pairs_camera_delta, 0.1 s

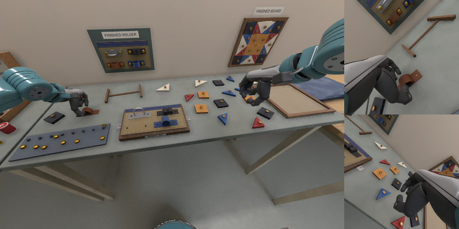R 253 -47 393, 0 70 72, -15 -71 69, 4, tips 18 33 107, 18 61 108, 6 44 74. L -393 -20 522, 0 70 71, 22 70 -68, 22, tips 17 -21 107, 17 -72 108, 6 -43 74. Base. Head -9 46. Camera 380, 0 -70 -72

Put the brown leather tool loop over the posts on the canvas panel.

R: grip=-1 thumb thumb_x=+0 thumb_y=+0 thumb_z=+0 index index_x=+0 index_y=+0 index_z=+0 middle middle_x=+0 middle_y=-1 middle_z=+0 | L: position x=+0 y=+0 z=+0 grip=-8 thumb thumb_x=+0 thumb_y=-5 thumb_z=+0 index index_x=+0 index_y=+6 index_z=+0 middle middle_x=+0 middle_y=+0 middle_z=+0
